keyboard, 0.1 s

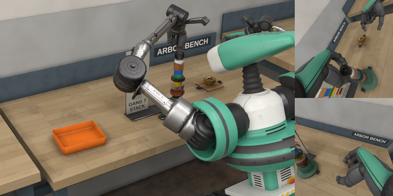R 343 736 1779, -41 87 -27, -55 0 84, 32, tips 15 15 124, 15 79 125, 6 44 74, -10 40 66, -22 39 60. L 143 678 1660, 0 100 1, -10 1 -99, 30, tips 16 -23 124, 24 -68 125, 6 -69 125, -9 -40 57, -21 -40 52. Base. Camera 957, 1 47 88, 100 -2 0

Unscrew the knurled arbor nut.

L> q12 x15
